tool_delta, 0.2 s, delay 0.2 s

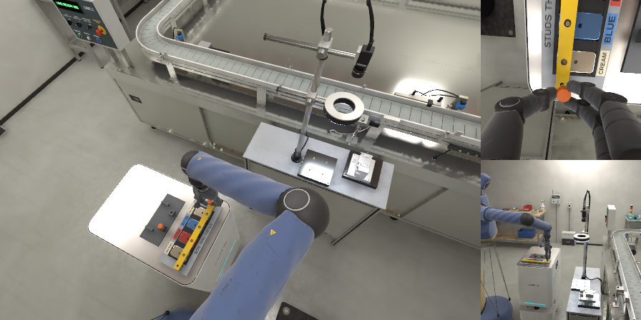R -211 1076 411, 0 100 1, -91 -1 42, 11, tips 0 -16 176, 15 18 178, -15 16 178. Base. Camera 1111, -6 86 50, 100 7 0

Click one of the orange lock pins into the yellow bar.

R501498507500500500489t500516494i500485494m500489496 B500500500
